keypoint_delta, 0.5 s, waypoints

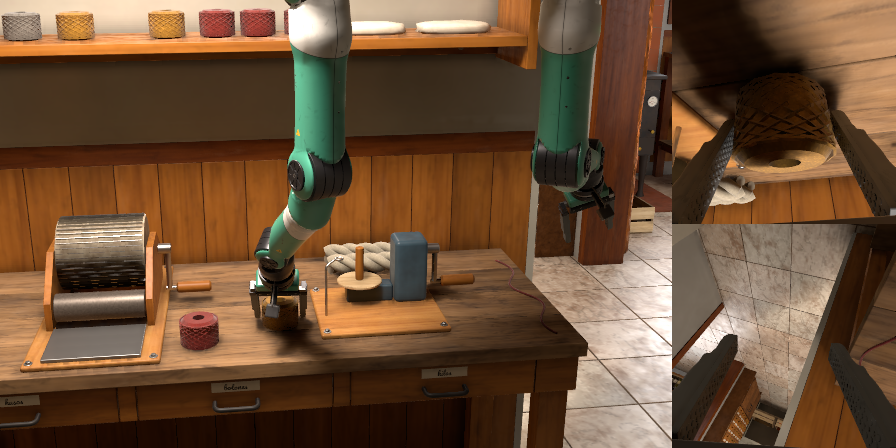R 533 580 1726, 25 80 54, -95 32 -4, 80. L -117 711 1601, -2 79 62, -100 0 -3, 80. Base. Camera 735, 0 31 95, 100 0 0

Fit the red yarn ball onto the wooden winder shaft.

R500500500 L493450456496501497496500501
